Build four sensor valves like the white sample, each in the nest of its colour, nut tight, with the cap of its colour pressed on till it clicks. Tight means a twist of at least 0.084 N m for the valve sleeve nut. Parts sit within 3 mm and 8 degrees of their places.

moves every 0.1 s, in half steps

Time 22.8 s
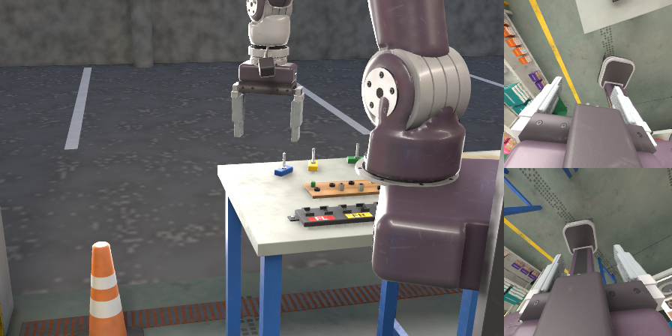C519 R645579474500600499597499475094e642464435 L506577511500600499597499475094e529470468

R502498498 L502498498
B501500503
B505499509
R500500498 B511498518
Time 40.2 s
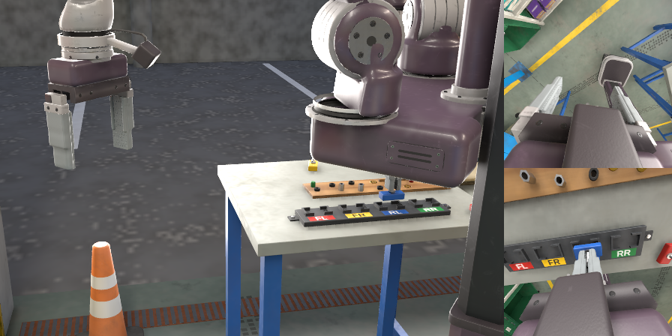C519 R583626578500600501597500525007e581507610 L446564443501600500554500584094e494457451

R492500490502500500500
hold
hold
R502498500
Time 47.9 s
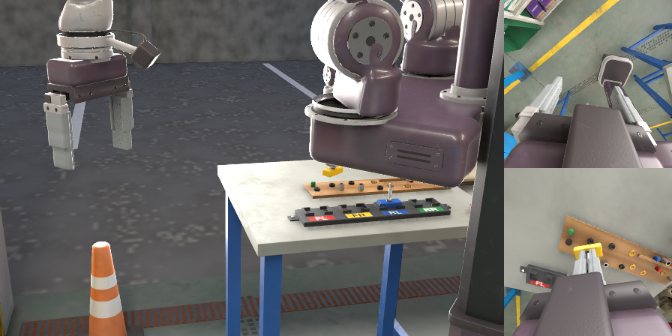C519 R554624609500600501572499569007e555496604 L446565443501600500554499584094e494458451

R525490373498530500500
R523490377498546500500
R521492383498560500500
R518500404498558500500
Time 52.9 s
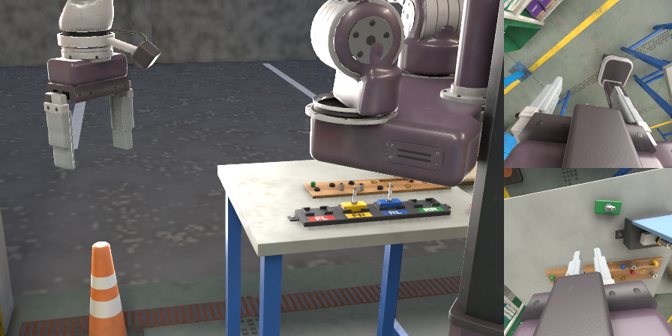C519 R571620652499600499597501525024e575504614 L446564443501600500554499584094e494458451

R534504595
R526508573
R515514544
R508518518
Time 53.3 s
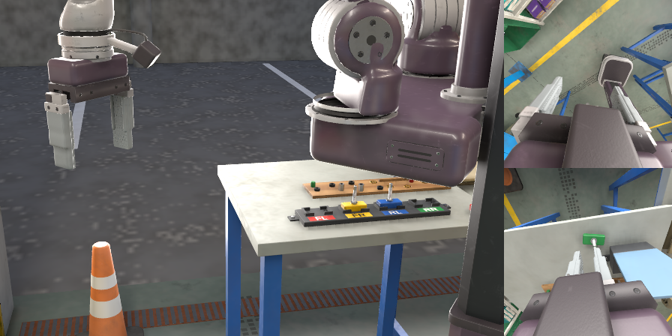C519 R577622669499600499597501525024e579518617 L446564443501600500554500584094e494458451

R504512504
hold
hold
hold
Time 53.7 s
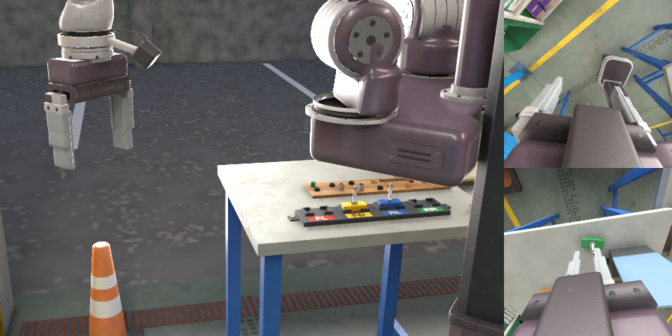C519 R577624669500600500597500525024e579520618 L446564443501600500554500584094e494458451

hold
hold
R500498496
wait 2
R502498498
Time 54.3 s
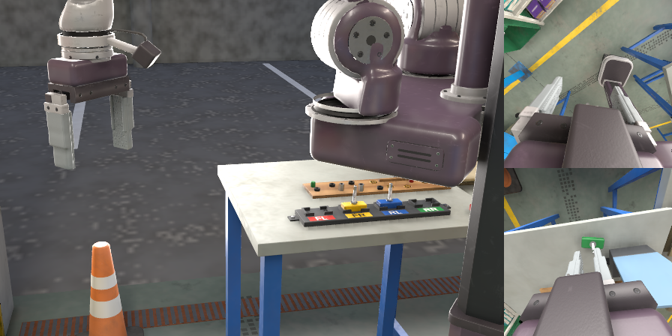C519 R577624669500600500597500525024e579520618 L446564443501600500554500584094e494458451

R512504498
R520514497
R516536496
R508552498
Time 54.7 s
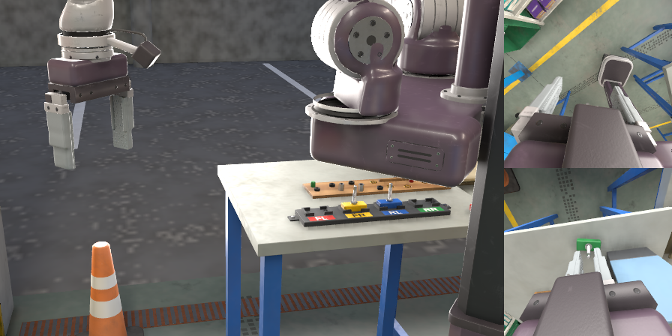C519 R580630669500600499597501525024e581523618 L446564443501600500554500584094e494458451

R502546498
R500530498
R500514498
hold
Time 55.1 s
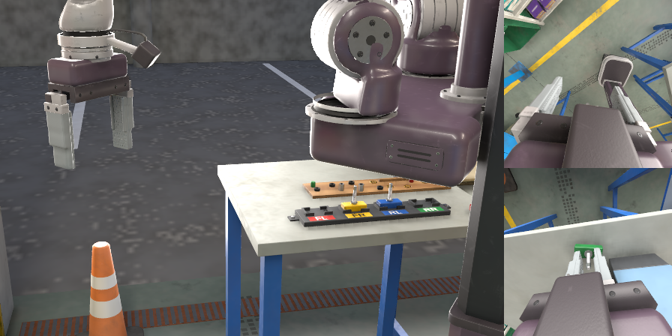C519 R580636669500600500597500525024e581531618 L446564443501600500554500584094e494458451

hold
hold
R500496498500498500476
hold
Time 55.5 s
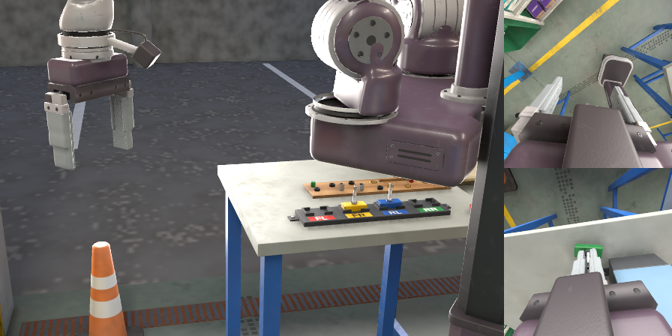C519 R580635669500600500597500526007e581531618 L446564443501600500554500584094e494458451

hold
R502498498
hold
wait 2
R486486494
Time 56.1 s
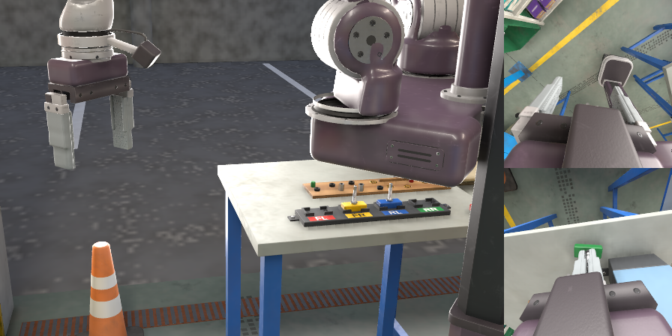C519 R580635669500600500597500526007e581531618 L446564443501600500554500584094e494458451

R472474491
R460462485
R457454475
R475448445500500500500
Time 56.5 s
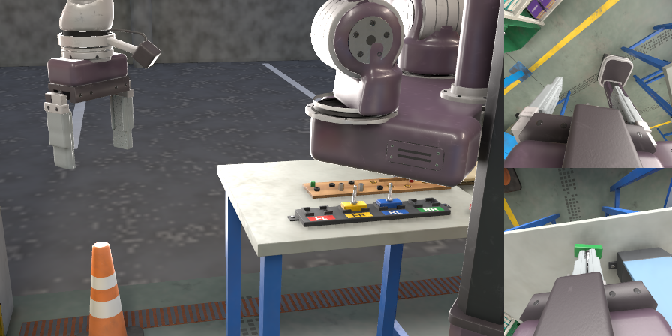C519 R572629666500600500597500526007e576521617 L446565443501600500554500584094e494458451

R500450410
R523466385
R539482373
R549494371498498498500
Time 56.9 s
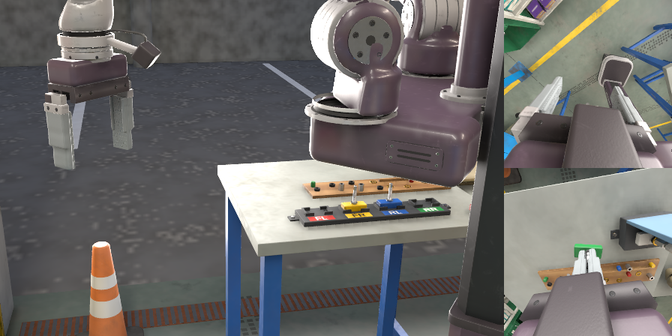C519 R575622645500600501597500526007e577501613 L446565443501600500554500584094e494458451

R555496373498494498500
R559498372496490498500
R565498374498488500500
R567498374498486500500e560486488 Le500502500
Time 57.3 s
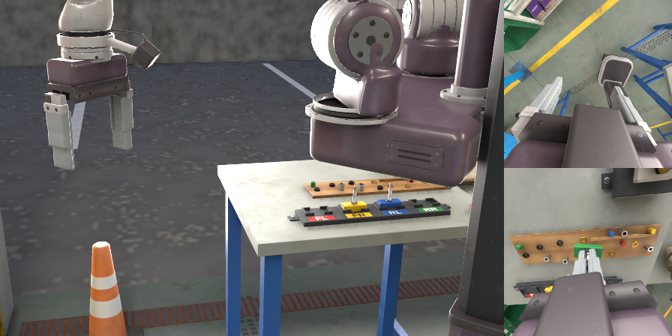C519 R586621618500600501595500532007e586494609 L446565443501600500554500584094e494458451

R567496376498486498500e570494486
R569496380498486498500e580502480
R565498382498488498500e589510476
R554506401500490498500e583522478
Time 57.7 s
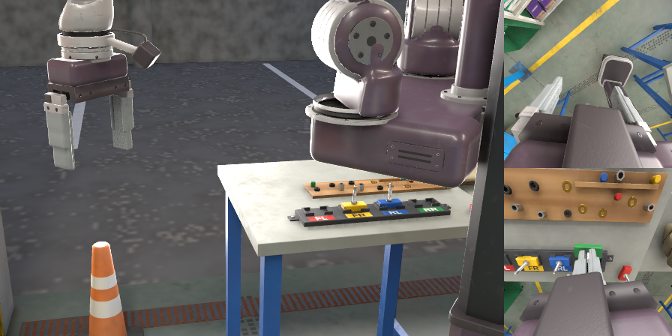C519 R599620593499600501591501542007e603494605 L446564443501600500554500584094e494458451

R540518425500492496500e568534480 Le500498500
R523524455498494496500
R508524482
R502516496
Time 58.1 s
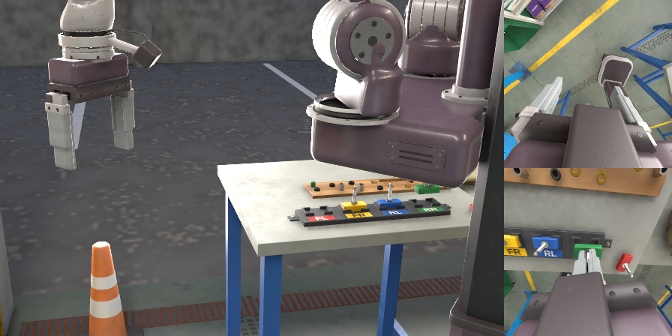C519 R605625583501600500589499546007e612501603 L446564442501600500554499584094e494458451

R500506500
hold
hold
hold
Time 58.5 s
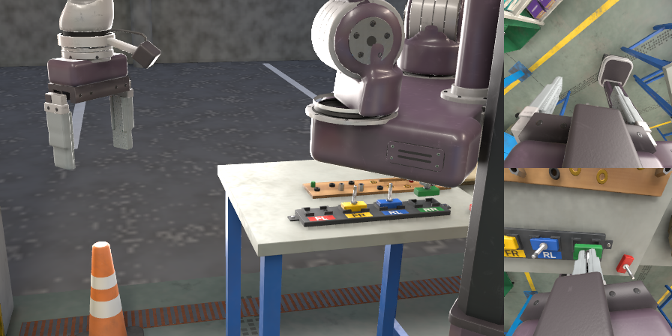C519 R605625583501600500589499546007e612502603 L446564443501600500554499584094e494458451

hold
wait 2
R502500500
hold
R500498500
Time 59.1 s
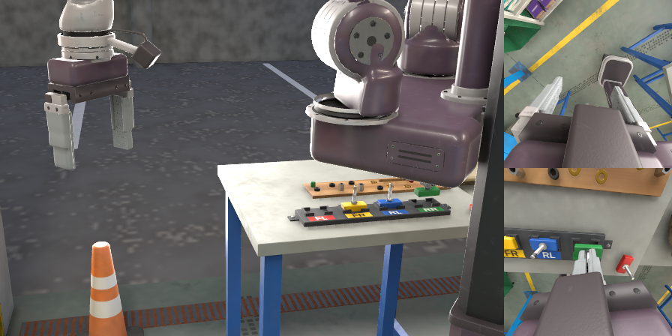C519 R605626583501600500589499546007e612502603 L446564443501600500554500584094e494458451

hold
R498500498500500502500
R496504492
R494508492496500500500
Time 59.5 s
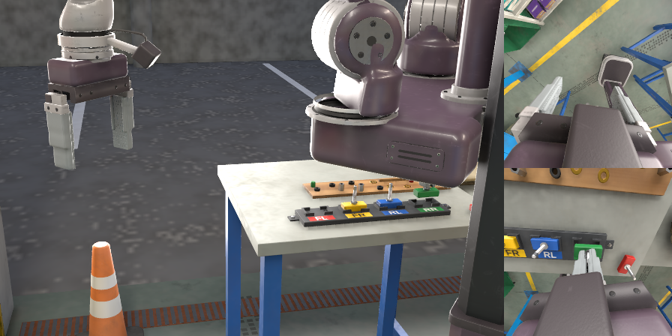C519 R604626582500600500589500545007e613503603 L446564443501600500554500584094e494458451

R496510498492500496500
R496512502492500494500
R496512500492500494500
R496510500
